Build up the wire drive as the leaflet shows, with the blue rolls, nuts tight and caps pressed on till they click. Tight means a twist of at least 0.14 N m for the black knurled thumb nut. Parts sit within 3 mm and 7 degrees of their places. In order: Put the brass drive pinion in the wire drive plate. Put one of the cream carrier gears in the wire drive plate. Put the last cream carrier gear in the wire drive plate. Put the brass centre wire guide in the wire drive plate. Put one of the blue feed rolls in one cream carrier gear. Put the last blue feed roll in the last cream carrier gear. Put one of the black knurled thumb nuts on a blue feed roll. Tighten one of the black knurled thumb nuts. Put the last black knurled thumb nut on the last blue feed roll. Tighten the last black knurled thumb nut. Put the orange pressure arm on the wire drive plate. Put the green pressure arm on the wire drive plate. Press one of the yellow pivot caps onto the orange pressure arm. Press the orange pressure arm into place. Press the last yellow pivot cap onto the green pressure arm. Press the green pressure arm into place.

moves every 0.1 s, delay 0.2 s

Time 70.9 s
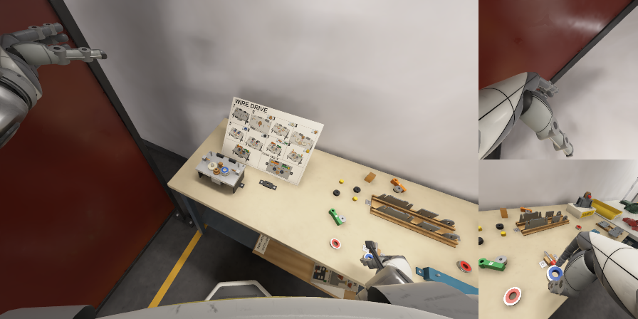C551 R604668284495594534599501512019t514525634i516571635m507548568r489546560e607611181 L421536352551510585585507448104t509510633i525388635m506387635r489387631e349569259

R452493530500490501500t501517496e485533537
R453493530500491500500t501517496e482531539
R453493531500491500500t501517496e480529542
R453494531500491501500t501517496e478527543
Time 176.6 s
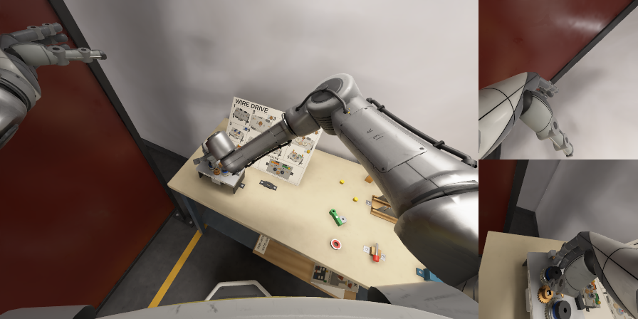C551 R470662377502600500448500585029t515528634i526573635m506574635r489544571e555562338 L421536351551510585585507448104t509510633i525388635m506387635r489387631e349569258

hold
hold
R501501499i500498500m500498500
R502502499t501504501i500495500m500495500
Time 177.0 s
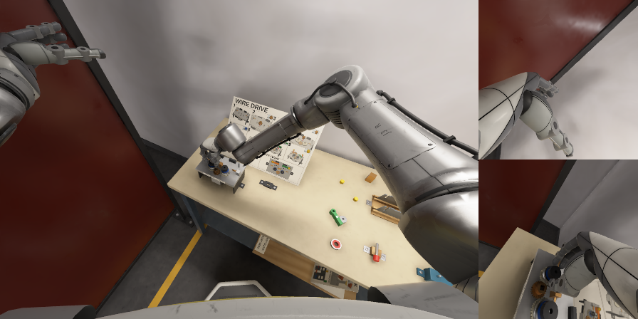C551 R470662376501600500424500565029t515528634i526573635m506574635r489544571e558559338 L421536351551510585585507448104t509510633i525388635m506387635r489387631e349569258

Ri500495500m500495500
R501500499t501504500i500495500m500495500
Rt501506500i500499500m500495500
R501499499500503500500t500501500m500494500
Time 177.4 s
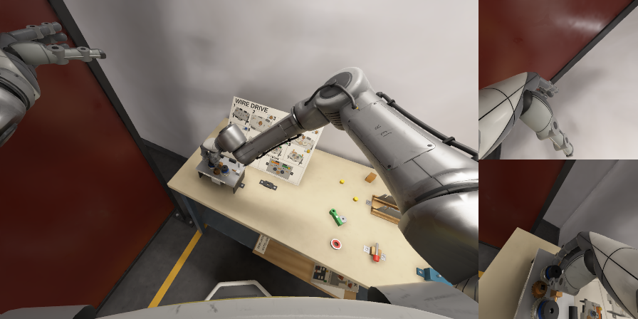C551 R470663377500600500424500565023t515531635i526570636m506570636r489544571e558560338 L421536351551510585585507448104t509510633i525388635m506387635r489387631e349569258

R501499499500523500500t501506499i499497499m500498499e494507499
R501500499500544500500t501514496i499492498m500495497r500500497e487514497
R501500498501556500500t502521493i499489497m500493495e474518496
R500499499501559499500t502522493m500491496r500500497
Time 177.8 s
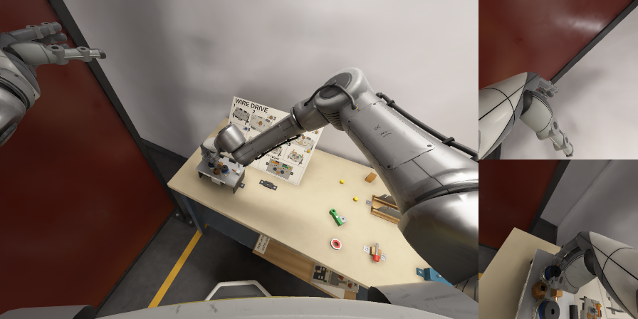C551 R470663377500600499432500574021t515531635i526569636m506567636r489544571e558561338 L421536351551510585585507448104t509510633i525388635m506387635r489387631e349569258

R500499499501559499500t502522493i498490497r500500497e457522491
R500499499500559499500t502522493m500492497r500500497
R500499499501559499500t502522493r500500497e448523483
R500499500501559499500t502522493m499493497r500501497
